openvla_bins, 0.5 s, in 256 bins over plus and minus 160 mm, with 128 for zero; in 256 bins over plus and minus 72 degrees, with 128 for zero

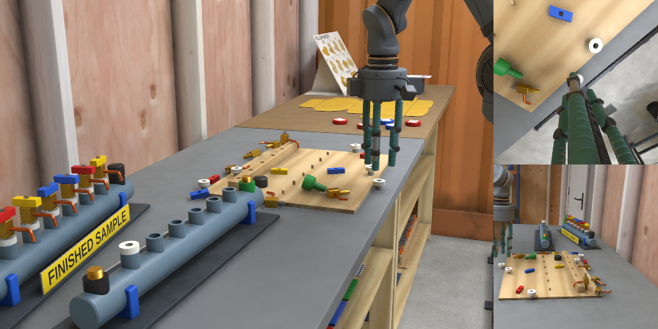R 286 -9 1243, 2 97 26, 41 -25 88, 44. Base. Camera 397, -2 -96 -27

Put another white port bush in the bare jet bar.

132 129 132 128 128 128 87 128 128 128
